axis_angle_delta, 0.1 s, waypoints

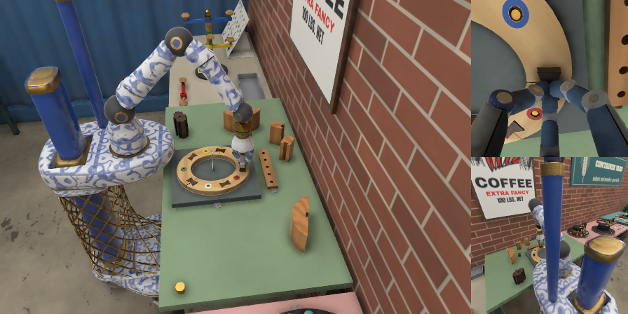R 505 -87 75, 0 0 -100, 74 -67 0, 0, tips 0 -7 147, 7 4 147, -6 4 147. Base. Camera 355 -1145 1068, 8 74 -67, 99 -13 -2

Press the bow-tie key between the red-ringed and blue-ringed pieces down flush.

position: 0.0 0.0 -1.7; rotation: -0.21 0.27 -0.94 0.5; thumb: 0.0 1.1 -0.5; index: -1.3 -0.7 -0.8; middle: 1.4 -0.8 -0.8
base: -0.1 0.0 0.0
